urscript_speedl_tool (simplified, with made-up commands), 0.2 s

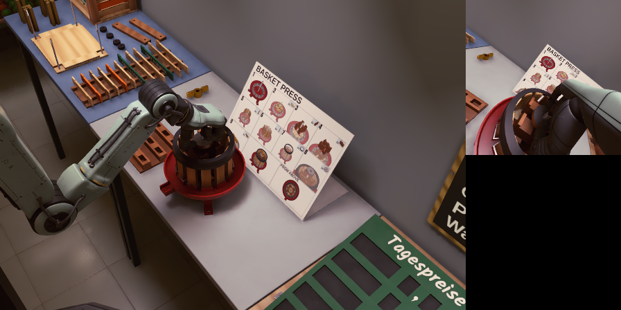R -73 933 950, 1 100 2, 80 -1 60, 28, tips 22 24 129, 22 89 130, 8 54 76, -13 52 67. Base. Camera 1103, 0 72 70, 100 0 0

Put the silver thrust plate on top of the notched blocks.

speedl(in_tool([0.000, 0.000, 0.000, 0.00, 0.00, 0.00]), a=5)
rq_move(227)
set_thumb([0.000, 0.000, 0.000])
set_index([0.000, 0.000, 0.000])
set_middle([0.000, 0.000, 0.000])
set_ring([0.000, 0.000, 0.000])
set_base([0.000, 0.000, 0.00])
